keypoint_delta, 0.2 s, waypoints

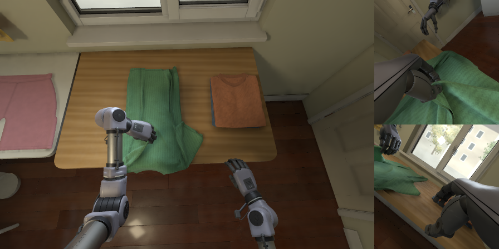R 194 772 77, -22 85 48, -23 -52 82, 55, tips 15 12 125, 24 82 126, 5 82 125, -14 82 122, -35 82 110. L -187 757 213, 6 100 -1, -98 6 16, 0, tips 16 -46 122, 22 -60 125, 5 -57 124, -11 -54 122, -30 -55 109. Base. Camera 847, 0 93 36, 100 0 0

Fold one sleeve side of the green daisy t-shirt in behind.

R500500500499498504501503497t500500500i500499500m500499500r500500500l500500500 L521517495496500501496500500t503476487i499517493m500507496r500499500l499499500 B500500500
